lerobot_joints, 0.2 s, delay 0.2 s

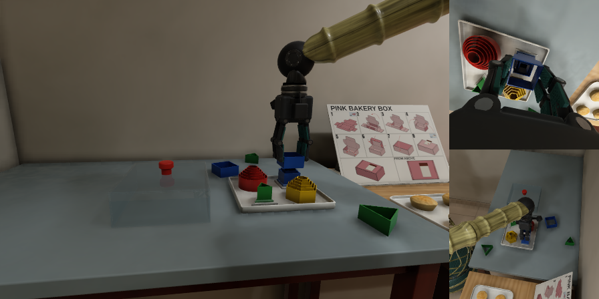R joints 139 45 36 107 -62 -69 59, 707 -306 94, 0 -1 -100, -31 -95 1, 53. Torso joints 523. Camera 234 107 233, 88 -42 -21, -42 -91 1
{"j1.pos": 138.6, "j2.pos": 45.0, "j3.pos": 35.9, "j4.pos": 107.4, "j5.pos": -62.2, "j6.pos": -68.8, "j7.pos": 58.9, "grip.pos": 47, "t1.pos": 522.7}

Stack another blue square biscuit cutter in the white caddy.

{"j1.pos": 136.1, "j2.pos": 44.9, "j3.pos": 35.1, "j4.pos": 108.2, "j5.pos": -64.4, "j6.pos": -65.7, "j7.pos": 60.1, "grip.pos": 45, "t1.pos": 522.9}
